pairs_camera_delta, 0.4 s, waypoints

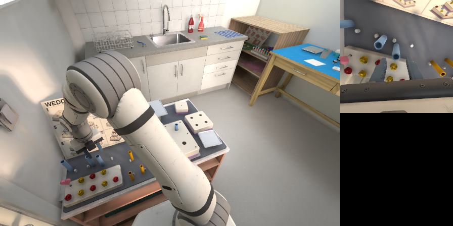R -353 187 692, -1 72 69, 74 -46 49, 40. Base. Camera 744, 0 -72 -69

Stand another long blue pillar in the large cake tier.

position x=+0 y=+32 z=+29 | base forward=+0 left=+0 turn_left=+0.0
